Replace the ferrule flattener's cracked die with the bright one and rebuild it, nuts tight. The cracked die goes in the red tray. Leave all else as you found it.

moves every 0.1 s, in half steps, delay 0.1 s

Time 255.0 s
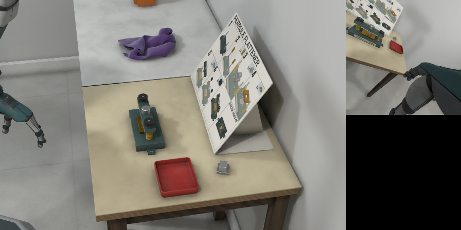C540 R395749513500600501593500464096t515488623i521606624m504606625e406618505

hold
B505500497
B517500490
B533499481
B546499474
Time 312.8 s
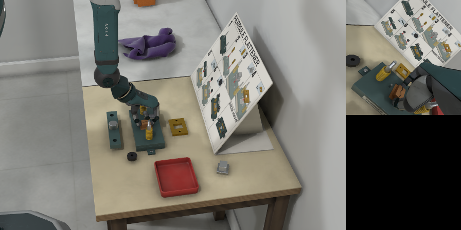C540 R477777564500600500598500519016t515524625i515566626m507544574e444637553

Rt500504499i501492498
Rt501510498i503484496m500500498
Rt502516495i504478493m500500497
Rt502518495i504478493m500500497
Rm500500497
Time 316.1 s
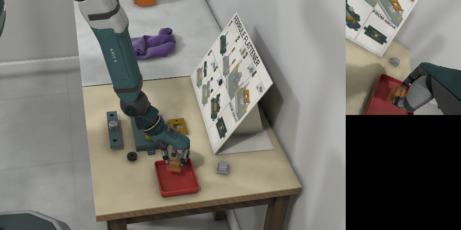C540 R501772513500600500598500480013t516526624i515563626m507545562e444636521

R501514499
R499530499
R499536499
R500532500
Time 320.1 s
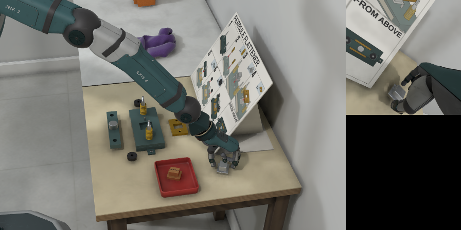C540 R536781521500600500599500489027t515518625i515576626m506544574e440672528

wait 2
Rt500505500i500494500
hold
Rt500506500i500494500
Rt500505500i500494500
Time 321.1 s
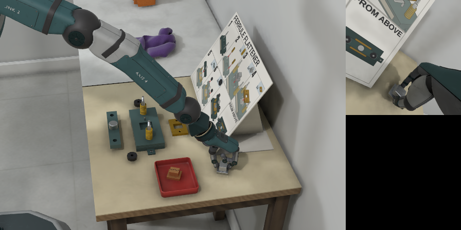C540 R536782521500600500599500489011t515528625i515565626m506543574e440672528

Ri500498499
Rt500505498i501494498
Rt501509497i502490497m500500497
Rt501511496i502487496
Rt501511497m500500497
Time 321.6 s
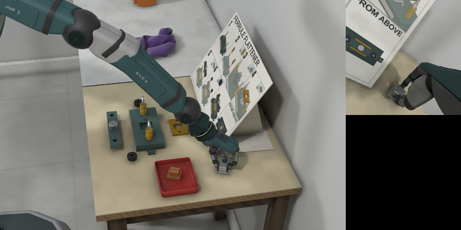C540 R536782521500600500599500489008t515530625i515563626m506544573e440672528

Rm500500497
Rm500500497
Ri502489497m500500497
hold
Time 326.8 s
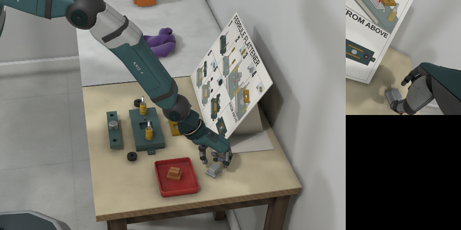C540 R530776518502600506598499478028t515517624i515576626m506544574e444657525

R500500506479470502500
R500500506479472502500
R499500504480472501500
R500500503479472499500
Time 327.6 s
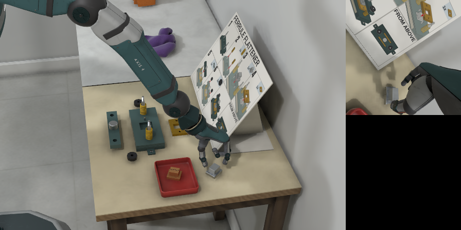C540 R530776519506597475598499521028t515517624i515576626m506544574e444656528

R496502504479474493500
R496502504479474491500
R497502503477474489500
R496510502476476488500
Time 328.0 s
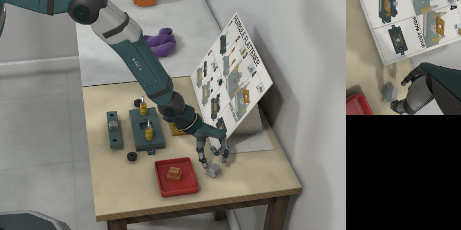C540 R530776519518591461592499540028t515517624i515576626m506544574e444656529

R494518503477478486500
R494526503477478486500
R497528503478480488500
R499520501486488492500
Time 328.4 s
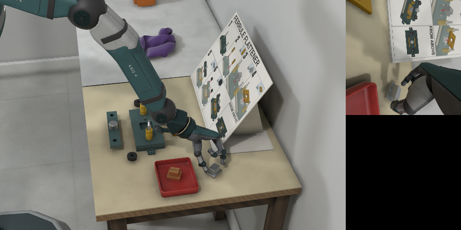C540 R529780519533581451584500555028t515517624i515576626m506544574e444659530

hold
hold
hold
Rt500505500i500494500
hold
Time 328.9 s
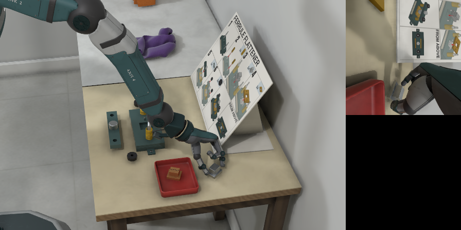C540 R529782519537578448582500558028t515517624i515576626m506544574e443663531

Rt500505500i500493500
Rt500505500i500493500
Ri500493500
Rt500504500i500493500
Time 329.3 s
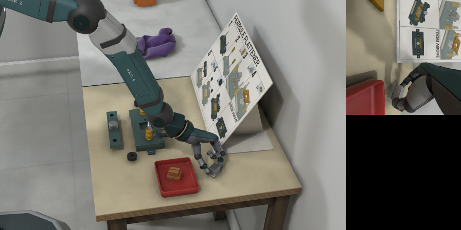C540 R529782519537578448582500558017t515524625i515567626m507544574e443663531

Rt500502500i500496499
Rt500506499i501493498m500500498
Rt500508498i501492497m500500497
Rt500509498i501491498m500500497
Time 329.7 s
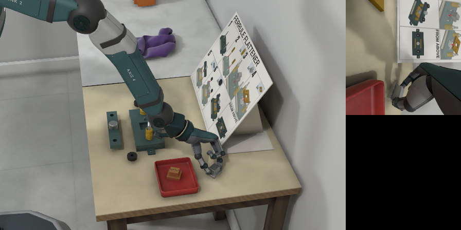C540 R529782519537578449582500558015t515524625i515565626m507544573e443663531

Rm500500497
Rm500500497
Rm500500497
R500500500501502501500
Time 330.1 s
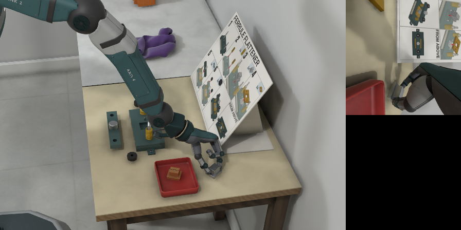C540 R529782519537578449582500558015t515525625i515564626m507544569e443663531

R501498499510508507500m500500497
R503496497517516511500
R504496496522520512500m500500497
R504496496523522514500
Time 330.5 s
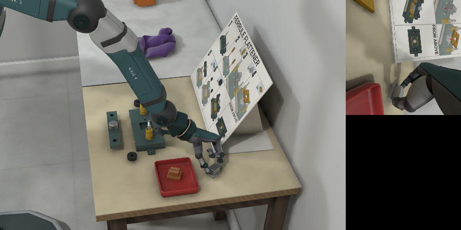C540 R529782519529584453586500551015t515525625i515564626m507544566e443662530

R503498497524524512500
R503498497523524511500
R504498496521524509500
R504498496523526508500
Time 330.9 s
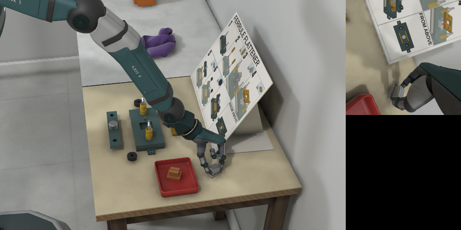C540 R530782519514593465593500536014t515525625i515564626m507544565e443662529

R503498494521526507500
R501498496520526505500
R501498496521526504500
R501500496520528502500
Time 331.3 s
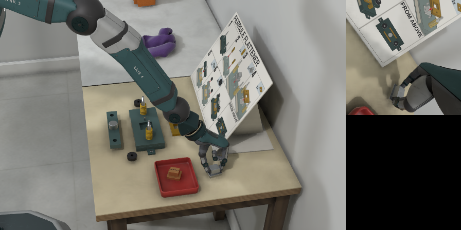C540 R530781518504598478599500517014t515525624i515564626m507544565e443662528

R503500494520528502500
R501498496521528501500
R501500496520528499500
R500500494518526498500
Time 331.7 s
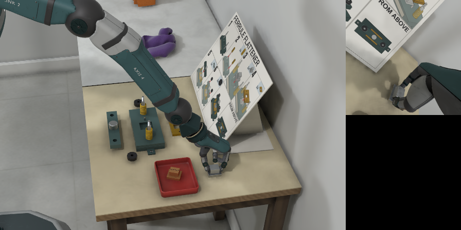C540 R530781518500600493600500496014t515525624i515564626m507544565e443663527

R500500494518526498500
R500500494518526498500
R500500497513516498500
R499500499504506498500
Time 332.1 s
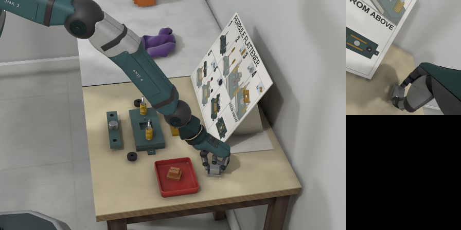C540 R530781517502600506597500477014t515525624i515564626m507544565e442663526

hold
hold
Rt502510498i501490497
Rt502516496i502485495
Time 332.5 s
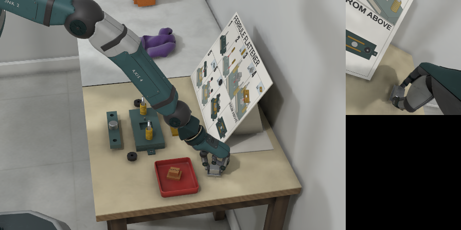C540 R530781517502600507597500476014t515525624i515564626m507544565e442663525

Rt503520494i503481493m500501499
hold
Rm500501499
Rm500500499
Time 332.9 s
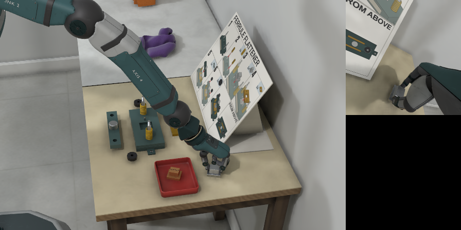C540 R530782517502600507597500476013t516526624i515563626m507545564e442663525

R500496500t501519495i503481494
R500486500
R499476504
R491464516500498500500
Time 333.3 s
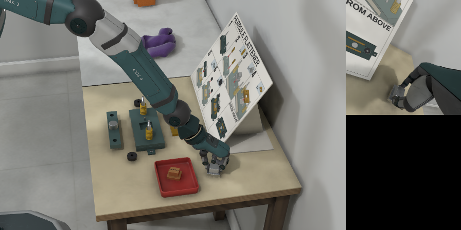C540 R530780517502600507597500476013t516526624i515563626m507545563e443662525

R477458530500496500500
R459458549500492500500
R444466568500490500500
R433476580501486501500
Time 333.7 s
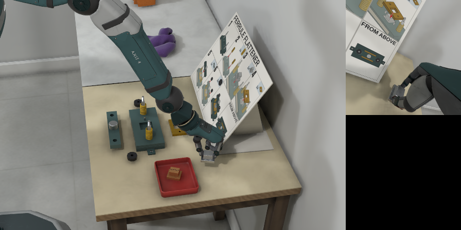C540 R524772525502600507598499480013t516526624i515563626m507545563e445648528

R429484584500486503500
R426490584500484503500
R423492584500484500500
R422494583500484500500
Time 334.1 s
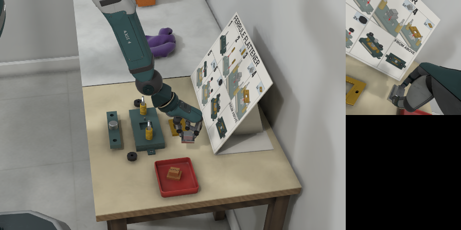C540 R508769542501600507600499491013t516526624i515563626m507545563e446636536

R419494580501484501500
R414494573500484503500
R411498565501484501500
R418506549500488500500t500519495i504480493
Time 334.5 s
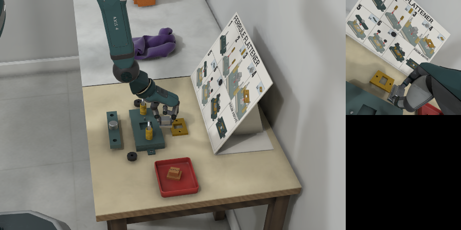C540 R491767558500600507600499503013t516526624i515563626m507545563e444630546

R427516530501492501500
R454528514
R478534506
R493522502
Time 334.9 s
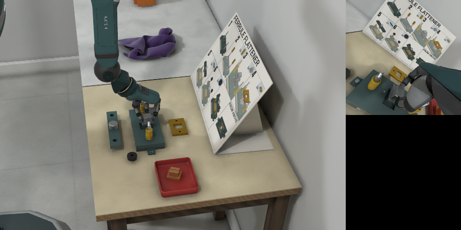C540 R478772563500600507600500508013t515526624i517564626m507545563e444631552

hold
hold
hold
R501500499503504500500
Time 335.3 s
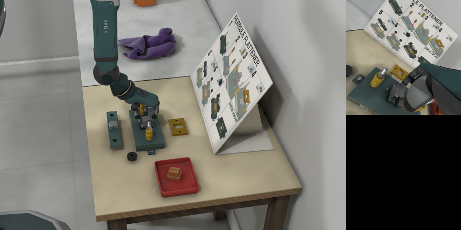C540 R478774563500600508600500508013t515526624i517564626m507545563e444634552

R500500497506510500500
R500502497506508500500
R499506499
R500508500t502519495i501480493
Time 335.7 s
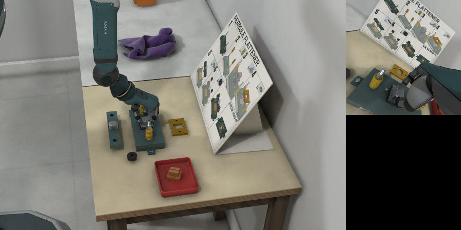C540 R478774563500599511600499503013t515526624i517564626m507545563e444634552

R500508500
R500508500
R500508500
R500508500
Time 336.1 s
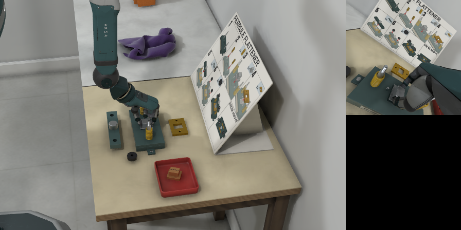C540 R478776563500599511600499503013t515526624i515563626m507545563e444636552

R499508499
hold
R500502497
hold
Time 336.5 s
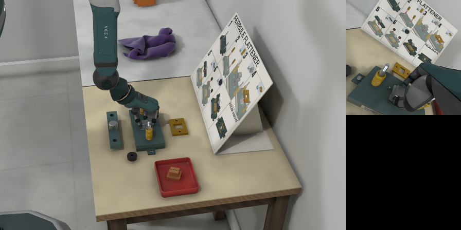C540 R478777563500599511600499503013t515526624i515563626m507545563e444638552

hold
Rt501515496i502485495
Rt501505499i501495499
R500500497t500499500i500501500
Rt500497500i500503500
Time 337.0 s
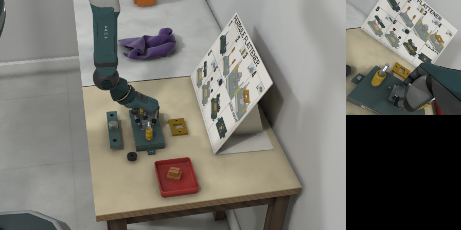C540 R478777563500599511600499503015t516525625i515564626m507545563e444638552

Rt500495500i500505500
R500496500t500484499i500518499m500500502
R500482500t500484499i500520499m500498507
R504466501t500490500i500514500m500498508
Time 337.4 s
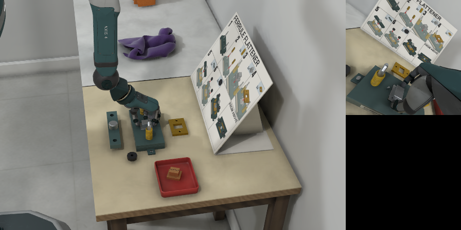C540 R478777563500599511600499503031t516514624i515576626m507544564e444637552

R520464505497496500500i500505500m499499507
R540472510494492500500m499501505
R560486515492490500500
R571502518492488500500
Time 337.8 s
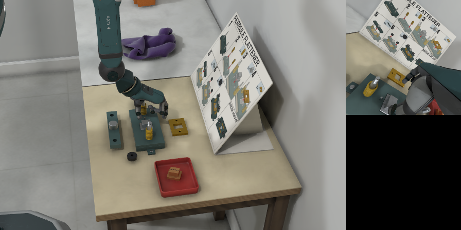C540 R484770564500600508600499507042t516508624i515585626m506543573e444631552

R571522518493488499500
R564538517491488497500
R556538514493490499500
R543532510496492499500
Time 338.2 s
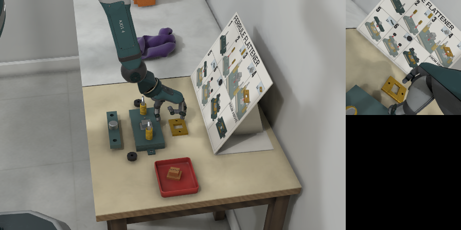C540 R498776568500600502599500516042t516508625i515585626m506544574e444638553

R526518505
R507506501499498499500
hold
hold
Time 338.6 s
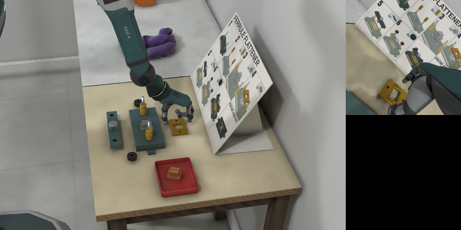C540 R502779569500600500598500519042t516508625i515585626m506544574e444644553

R503514500
R503528500
R500530500
R500520500
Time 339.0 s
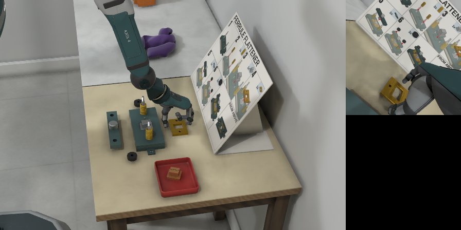C540 R503783569500600500598500519042t516508625i515585626m506544574e444647553

R499512499
Rt499501500
hold
hold
Rt499504500i500495500
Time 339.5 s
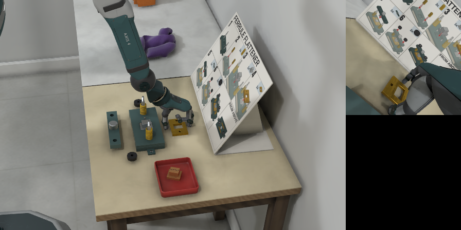C540 R503784569500600500598500519042t516508624i515585625m506544574e444650553

hold
R499504499
Rt500504500i500495500
Rt500504500i500495500
Rt500504500i500495500
Rt500504500i500495500
Rt500504500i500495500
Rt500505500i500498500
Rt500503500i501496500
Rt501511499i502488498m500500498
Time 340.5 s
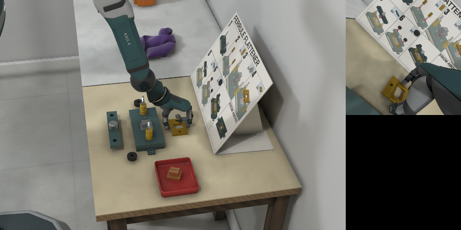C540 R503784569501600500598499519035t515512624i515579626m506544574e444650553

Rt501519497i502480496m500500497
Rt501520497i502480496m500500497
R500504500t501523496i502479496m500500497
Rm500500497
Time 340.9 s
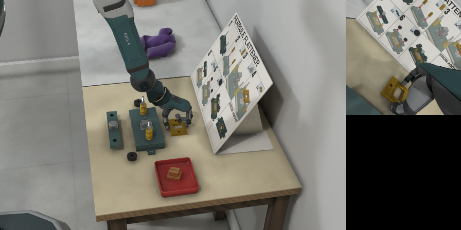C540 R503784569500600500598500519031t515514624i515576625m506544571e444650553

Rm500500497
Rm501500497
R500500500
R500492500m500500497
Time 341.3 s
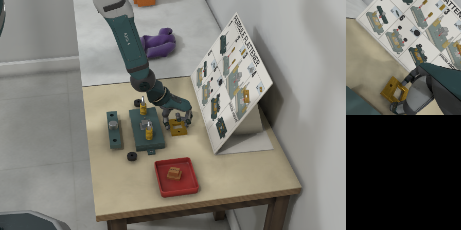C540 R503784569500600500598500519031t515514624i515575625m506544568e444650553

R496478499
R491460497t502522496m500500497
R476450494
R456442491
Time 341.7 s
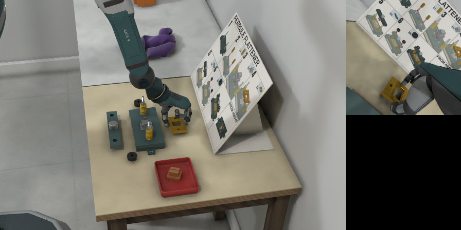C540 R502780568500600500598500519030t515514624i515575625m506544564e444645553

R440448487m500501499
R435460488
R435478488
R433496486
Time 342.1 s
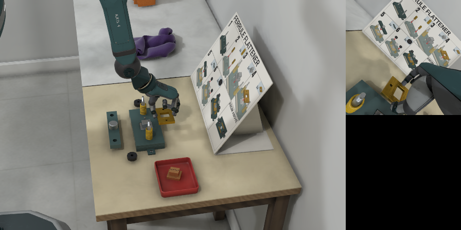C540 R492771566501600500598499519031t515515624i515576625m507544563e444631553

R442512489
R459522491
R477520495
hold
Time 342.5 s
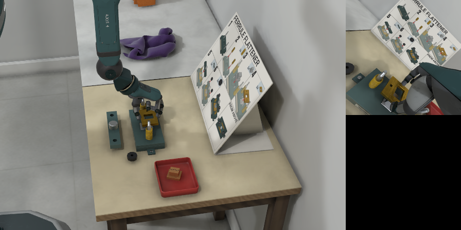C540 R479771564501600500598499519031t515515624i515576625m507545563e443631553

hold
hold
hold
R499500501
hold
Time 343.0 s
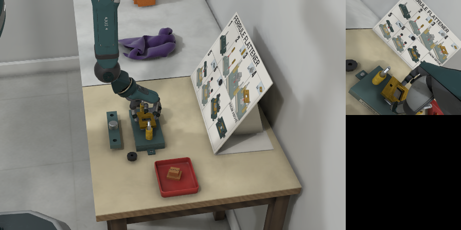C540 R478773564500600500598500519031t515515624i515576625m507545563e444632553

R497502500
R499506499
R500508500
R500508500
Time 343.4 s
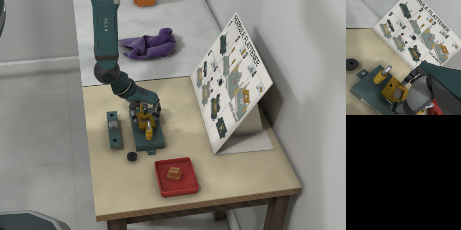C540 R477774564500600500598500519031t515515624i515576625m507545563e444633553

R500508500
R500508500
R500508500
R500508500
